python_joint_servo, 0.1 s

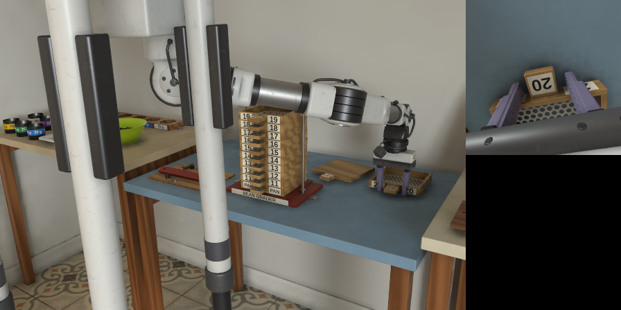R joints 62 79 -100 58 86 -76 2, 777 -349 19, -1 0 -100, 8 100 0, 60. Torso joints 669. Base. Camera -520 -586 535, 82 49 -30, 51 -86 -4
arm.servo_j([1.087, 1.379, -1.750, 1.009, 1.499, -1.331, 0.033])
arm.gripper.move(0.060)
torso.move(0.669)
base.move(0.000, 0.000, 0.000)

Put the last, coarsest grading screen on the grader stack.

arm.servo_j([1.087, 1.375, -1.750, 1.008, 1.495, -1.327, 0.034])
